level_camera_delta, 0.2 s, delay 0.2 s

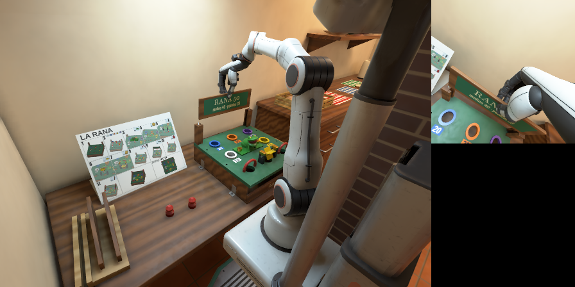R 77 358 1082, -1 100 -1, -65 1 76, 5, tips 21 52 176, 33 78 178, 8 77 177, -14 61 79, -31 59 72. Base. Camera 705, 3 52 85, 100 -5 0

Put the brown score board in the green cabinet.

R506515510501502499495t501518494i498491496m499489494r500500500l501500500 B500500500
